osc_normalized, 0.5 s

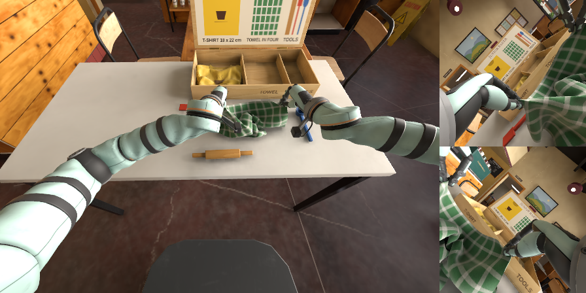R 592 -209 897, 54 17 -83, 79 25 56, 0, tips 13 33 106, 16 40 105, 4 39 106. L 582 -9 891, 42 -8 -90, -89 17 -43, 0, tips 12 -33 106, 17 -44 106, 3 -42 107. Base. Head 0 46. Camera 180 -1 1280, 53 0 -85, 0 -100 0

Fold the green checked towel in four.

[0.001, -0.007, 0.032, 0.002, -0.012, 0.000, 1.00, 0.000, 0.000, 0.000, 0.000, 0.000, 0.000, 0.000, 0.000, 0.000, 0.002, 0.005, 0.034, -0.012, -0.026, -0.014, 1.00, 0.000, 0.000, 0.000, 0.000, 0.000, 0.000, 0.000, 0.000, 0.000, 0.000, 0.000, 0.000, 0.000, 0.000]
